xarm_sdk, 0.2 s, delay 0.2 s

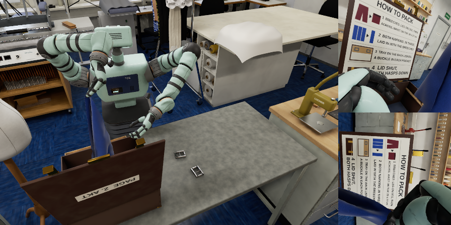R 552 -126 525, 25 -66 -71, 93 36 -1, 0, tips 5 44 102, 15 23 96, 2 48 109. L 534 -4 302, -10 -91 -41, -99 10 0, 45, tips 13 -11 104, 18 -68 105, 3 -68 105. Base. Camera 1261 -24 935, -77 20 -61, 27 96 -2
right.set_servo_cartesian([551.8, -126.5, 525.2, -179.6, 44.9, 111.4])
right.set_gripper_position(0)
right.move_thumb(5.0, 43.8, 101.6)
right.move_index(15.3, 23.4, 95.8)
right.move_middle(2.1, 48.1, 109.2)
left.set_servo_cartesian([533.7, -3.9, 302.2, 179.7, -66.0, -95.7])
left.set_gripper_position(471)
left.move_thumb(12.6, -10.5, 104.3)
left.move_index(17.9, -67.6, 104.8)
left.move_middle(3.3, -67.9, 105.0)
base.move(0.0, 0.0, 0.0)

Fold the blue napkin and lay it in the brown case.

right.set_servo_cartesian([551.0, -127.3, 525.5, -179.6, 44.9, 111.3])
right.move_thumb(17.1, 73.3, 82.6)
right.move_index(14.6, 16.9, 91.6)
right.move_middle(5.1, 25.3, 96.2)
left.set_servo_cartesian([532.8, -4.9, 301.8, 179.9, -66.0, -95.8])
left.set_gripper_position(472)
left.move_thumb(12.7, -10.9, 104.2)
left.move_index(17.9, -67.7, 104.8)
left.move_middle(3.4, -67.4, 105.0)
base.move(0.0, -0.1, 0.0)
